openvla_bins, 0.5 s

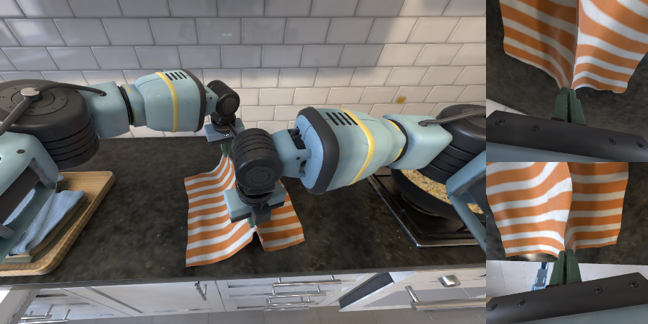R 25 139 420, 3 69 72, 95 -25 21, 2. L -55 -32 609, -1 60 80, -95 25 -20, 2. Base. Head 0 42. Camera 1410, 0 -74 -67

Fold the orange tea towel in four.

144 86 125 134 99 84 0 95 103 107 130 101 83 0 128 128 128 128 128
